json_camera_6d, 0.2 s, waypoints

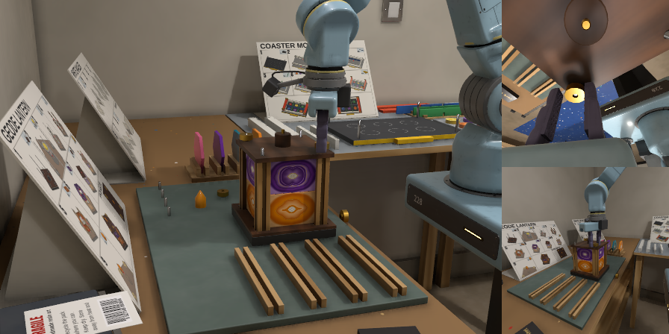R 120 -46 932, 0 96 29, 15 -29 95, 30. Base. Camera 406, 0 -96 -29
{"arm": {"position": [0.120, -0.046, 0.932], "rotation": [-0.988, -0.047, 0.144, 0.152, -0.289, 0.945], "gripper": 0.030}, "base": [0.000, 0.000, 0.000]}

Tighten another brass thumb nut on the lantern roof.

{"arm": {"position": [0.121, -0.046, 0.932], "rotation": [-0.988, -0.048, 0.148, 0.155, -0.288, 0.945], "gripper": 0.020}, "base": [0.000, 0.000, 0.000]}
